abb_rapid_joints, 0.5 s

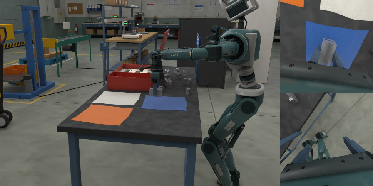R joints 123 96 -101 143 -73 106 -111, 240 -333 181, -1 0 -100, -33 -94 0, 110. L joints 98 84 -104 85 92 -84 13, 402 548 76, 0 -1 -100, 21 -98 1, 36. Torso joints 387. Base. Camera -131 1938 503, 40 -87 -28, -91 -42 1
T_ROB_R: MoveAbsJ [123.3,96.2,-101.0,143.0,-73.4,106.1,-110.9], vmax, fine, tool0;
T_ROB_R: g_MoveTo 110.0;
T_ROB_L: MoveAbsJ [98.4,84.0,-104.2,85.4,91.7,-83.9,13.4], vmax, fine, tool0;
T_ROB_L: g_MoveTo 35.8;
Set_torso [386.8];
Set_base [0.0,0.0,0.0];

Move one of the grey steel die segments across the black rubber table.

T_ROB_R: MoveAbsJ [124.1,96.3,-101.3,143.0,-73.1,106.5,-111.0], vmax, fine, tool0;
T_ROB_L: MoveAbsJ [98.1,77.8,-112.4,69.8,96.9,-76.6,5.2], vmax, fine, tool0;
T_ROB_L: g_MoveTo 0.5;
Set_torso [384.8];
